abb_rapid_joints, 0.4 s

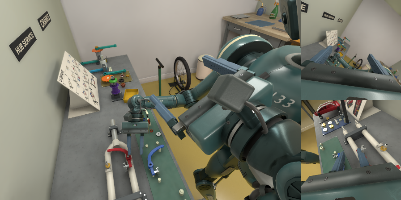R joints 24 20 -19 94 -106 83 -60, 472 -72 938, 6 80 -60, 100 -8 1, 38. L joints 54 14 2 139 -100 90 37, 338 69 1357, 38 -92 -7, -85 -37 38, 110. Torso joints 464. Base. Camera 403 309 1518, -1 -77 -63, -100 6 -5
T_ROB_R: MoveAbsJ [23.6,20.0,-18.6,94.0,-105.9,83.4,-59.8], vmax, fine, tool0;
T_ROB_R: g_MoveTo 37.6;
T_ROB_L: MoveAbsJ [53.9,13.7,2.5,139.1,-99.7,90.4,37.3], vmax, fine, tool0;
T_ROB_L: g_MoveTo 110.0;
Set_torso [463.8];
Set_base [0.0,0.0,0.0];

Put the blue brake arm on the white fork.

T_ROB_R: MoveAbsJ [13.4,20.2,-18.6,99.9,-105.0,81.1,-64.3], vmax, fine, tool0;
Set_base [-0.1,-0.1,0.0];
